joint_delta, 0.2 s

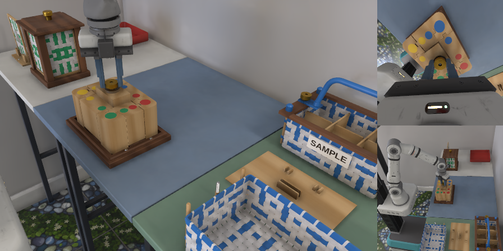R joints -19 10 120 0 50 136, 453 135 147, 0 0 -100, 89 -45 0, 29. Torso joints 421. Base. Camera 164 -538 517, 50 65 -57, 80 -60 2

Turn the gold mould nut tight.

R500500499500501505512
